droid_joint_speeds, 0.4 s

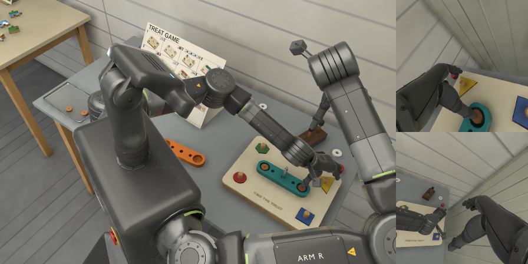R joints 115 34 -73 103 -99 101 -114, 456 -114 458, 0 0 -100, 100 0 0, 96, tips 15 -12 123, 21 106 124, 4 106 125, -13 107 122, -28 104 102. L joints 83 -1 -107 68 44 -50 75, 574 -115 75, 11 -4 -99, -94 31 -12, 96, tips 15 12 123, 24 -106 124, 6 -106 125, -10 -41 66, -22 -39 59. Torso joints 326. Base. Camera -97 -394 1010, 35 55 -76, 85 -53 1

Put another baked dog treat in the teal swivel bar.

[0.00, 0.00, 0.00, 0.00, 0.00, 0.00, 0.00, 0.00, 0.000, 0.000, 0.000, 0.000, 0.000, 0.000, 0.000, 0.000, 0.000, 0.000, 0.000, 0.000, 0.000, 0.000, 0.000, -0.03, -0.01, -0.01, -0.02, -0.03, 0.01, 0.01, 0.00, 0.000, 0.000, 0.000, 0.000, 0.000, 0.000, 0.000, 0.000, 0.000, 0.000, 0.000, 0.000, 0.000, 0.000, 0.000, 0.000, 0.000, 0.000, 0.000]
